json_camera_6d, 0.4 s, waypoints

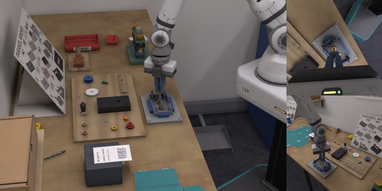R 62 -23 1789, 0 84 54, 93 20 -31, 7. Base. Camera 1020, 0 -84 -54
{"arm": {"position": [0.062, -0.023, 1.789], "rotation": [0.368, -0.507, 0.779, 0.930, 0.197, -0.312], "gripper": 0.007}, "base": [0.000, 0.000, 0.000]}

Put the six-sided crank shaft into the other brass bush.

{"arm": {"position": [0.062, -0.015, 1.795], "rotation": [0.368, -0.507, 0.779, 0.930, 0.197, -0.312], "gripper": 0.006}, "base": [0.000, 0.000, 0.000]}
